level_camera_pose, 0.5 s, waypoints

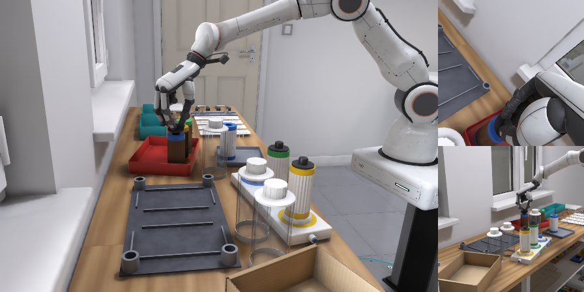R -128 316 1104, 0 100 0, -88 0 -48, 11, tips 22 48 176, 33 80 178, 8 80 178, -14 60 80, -31 59 73. Base. Camera 484, 1 33 94, 100 -3 0
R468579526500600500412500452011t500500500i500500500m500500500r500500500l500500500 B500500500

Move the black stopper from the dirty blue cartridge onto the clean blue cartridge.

R468577526500600500412500452000t500520494i499493498m499488495r499501499
